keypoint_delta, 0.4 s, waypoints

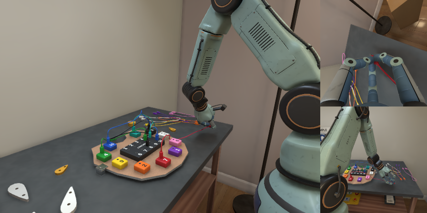R 260 329 860, 48 75 46, -54 67 -52, 2, tips 0 -6 143, 10 1 144, -10 1 144. Base. Camera 1143, 1 27 96, 100 -3 0

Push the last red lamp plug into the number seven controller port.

R500491500512484512488514489t500518488i468488474m532487473
